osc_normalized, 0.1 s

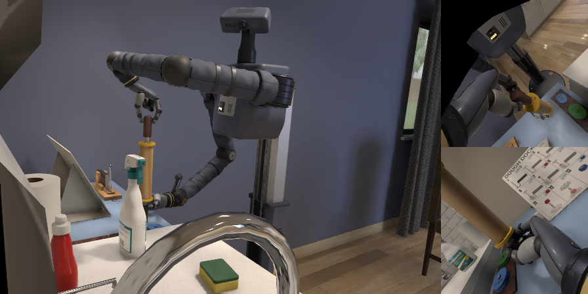R 396 -89 71, 52 85 -3, 85 -51 16, 22, tips 15 28 124, 21 65 126, 6 66 126, -11 64 121, -28 61 109. L 396 -86 396, -1 0 -100, 99 -13 -1, 24, tips 15 -27 125, 24 -67 125, 6 -64 126, -10 -42 56, -22 -42 51. Base. Camera 789 1162 535, -48 -86 -17, -88 48 7

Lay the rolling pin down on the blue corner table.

[0.000, 0.000, 0.000, 0.000, 0.000, 0.000, 0.86, 0.000, 0.000, 0.000, 0.000, 0.000, 0.000, 0.000, 0.000, 0.000, 0.000, 0.000, 0.000, 0.000, 0.000, 0.000, 0.002, 0.001, -0.001, 0.004, -0.006, 0.313, 0.41, 0.001, 0.011, 0.001, 0.001, -0.009, -0.001, 0.000, -0.008, 0.000, 0.000, 0.000, 0.000, 0.000, 0.000, 0.000, 0.000, 0.000, 0.000]
